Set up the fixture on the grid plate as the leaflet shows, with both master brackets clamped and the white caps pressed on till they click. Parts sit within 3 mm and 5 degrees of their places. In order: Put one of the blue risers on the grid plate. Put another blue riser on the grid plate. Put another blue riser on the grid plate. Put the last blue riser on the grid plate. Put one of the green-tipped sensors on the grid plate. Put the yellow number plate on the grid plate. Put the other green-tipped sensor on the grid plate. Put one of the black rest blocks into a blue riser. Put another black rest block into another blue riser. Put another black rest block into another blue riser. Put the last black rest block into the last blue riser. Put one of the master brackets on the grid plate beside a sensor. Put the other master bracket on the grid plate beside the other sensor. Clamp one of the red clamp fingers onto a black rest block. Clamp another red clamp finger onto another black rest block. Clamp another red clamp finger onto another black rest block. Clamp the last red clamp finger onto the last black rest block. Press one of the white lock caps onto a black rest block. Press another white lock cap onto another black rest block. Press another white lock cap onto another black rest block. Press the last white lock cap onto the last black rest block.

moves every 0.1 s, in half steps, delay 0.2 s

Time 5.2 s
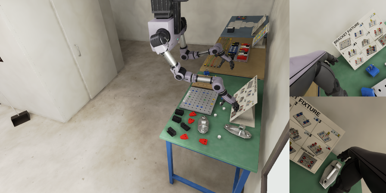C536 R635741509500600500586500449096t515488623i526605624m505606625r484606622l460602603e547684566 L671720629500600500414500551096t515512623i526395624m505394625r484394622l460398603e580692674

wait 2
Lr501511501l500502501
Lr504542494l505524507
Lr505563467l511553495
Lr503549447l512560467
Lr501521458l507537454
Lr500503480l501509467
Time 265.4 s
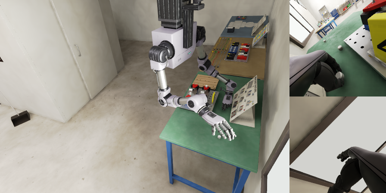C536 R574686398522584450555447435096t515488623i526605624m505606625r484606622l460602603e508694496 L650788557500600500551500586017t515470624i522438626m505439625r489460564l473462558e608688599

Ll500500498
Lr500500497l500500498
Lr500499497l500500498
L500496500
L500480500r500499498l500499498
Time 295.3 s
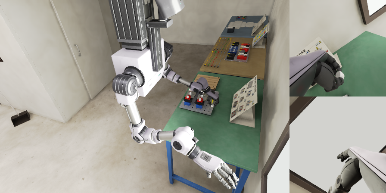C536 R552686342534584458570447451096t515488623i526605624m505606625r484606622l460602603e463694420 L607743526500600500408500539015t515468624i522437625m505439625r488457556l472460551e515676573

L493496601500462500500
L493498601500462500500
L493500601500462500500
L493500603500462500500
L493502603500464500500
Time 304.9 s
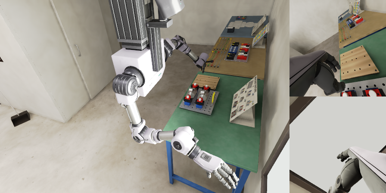C536 R552686342534584458570447451096t515488623i526605624m505606625r484606622l460602603e463694420 L617725636500600500482500402038t515479624i523427625m505426625r489460566l473463560e547627597

hold
hold
hold
hold
hold
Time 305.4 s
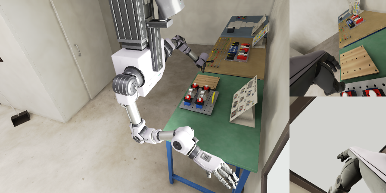C536 R552686342534584458570447451096t515488623i526605624m505606625r484606622l460602603e463694420 L617725636500600500482500402038t515479624i523427625m505426625r489460566l473463560e547627597

hold
hold
hold
hold
hold
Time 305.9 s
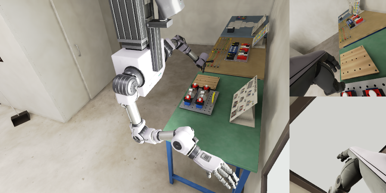C536 R552686342534584458570447451096t515488623i526605624m505606625r484606622l460602603e463694420 L617725636500600500482500402038t515479624i523427625m505426625r489460566l473463560e547627597

done
